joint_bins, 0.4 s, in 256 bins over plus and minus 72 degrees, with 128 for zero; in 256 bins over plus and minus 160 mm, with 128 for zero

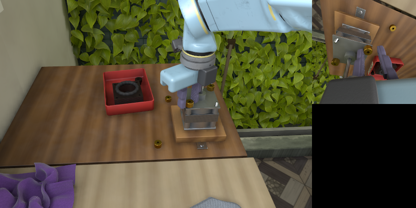R joints -15 56 -71 103 36 79 141, 507 -234 111, 0 1 -100, 86 51 1, 26. Torso joints 463. Camera 618 214 463, -5 -77 -63, -100 6 1

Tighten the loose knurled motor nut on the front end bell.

135 119 142 126 121 115 86 91 128
